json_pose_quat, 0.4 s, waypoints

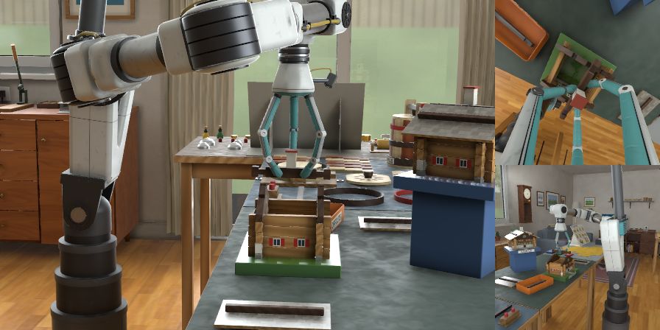R 435 -136 174, 0 -1 -100, -5 -100 1, 27, tips 0 -7 200, 23 13 200, -23 13 200. Base. Camera 432 -1605 425, -5 99 -16, 100 6 1
{"arm": {"position": [0.435, -0.136, 0.174], "rotation": [0.004, 1.000, -0.023, -0.001], "gripper": 0.027, "thumb": [0.000, -0.007, 0.200], "index": [0.023, 0.013, 0.200], "middle": [-0.023, 0.013, 0.200]}, "base": [0.000, 0.000, 0.000]}

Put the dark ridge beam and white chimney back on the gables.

{"arm": {"position": [0.435, -0.132, 0.167], "rotation": [0.002, 1.000, -0.020, -0.002], "gripper": 0.013, "thumb": [0.000, 0.001, 0.197], "index": [0.020, 0.008, 0.199], "middle": [-0.020, 0.007, 0.198]}}
